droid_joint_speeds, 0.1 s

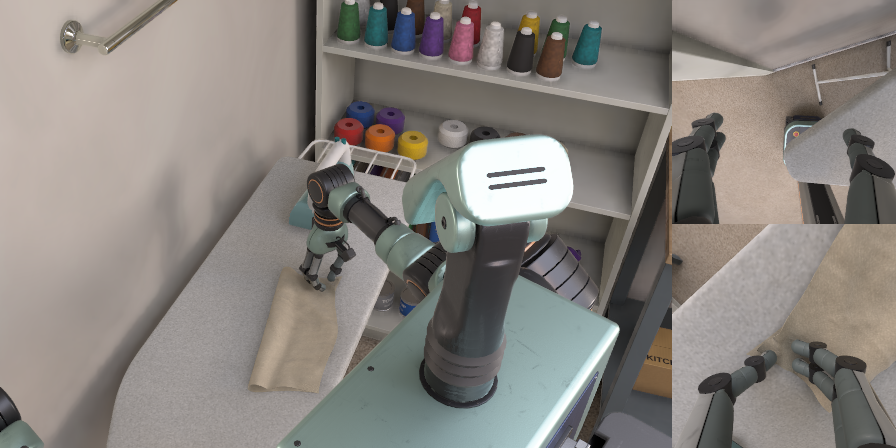R joints 37 26 52 23 -92 -92, 574 -466 897, 1 4 -100, 24 97 4, 16, tips 0 -16 145, 12 16 147, -12 16 147. L joints 27 0 88 0 -115 90, 544 238 961, 0 0 -100, 0 -100 0, 126, tips 0 75 145, 12 -74 147, -12 -74 147. Torso joints 811. Camera -115 407 1962, 47 -61 -64, -78 -62 3

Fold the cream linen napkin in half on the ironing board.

[0.01, 0.02, -0.02, 0.01, 0.01, -0.02, 0.84, 0.000, 0.000, 0.000, 0.000, 0.000, 0.000, 0.000, 0.000, 0.000, 0.00, 0.00, 0.00, 0.00, 0.00, 0.00, 0.00, 0.000, 0.000, 0.000, 0.000, 0.000, 0.000, 0.000, 0.000, 0.000, 0.000]
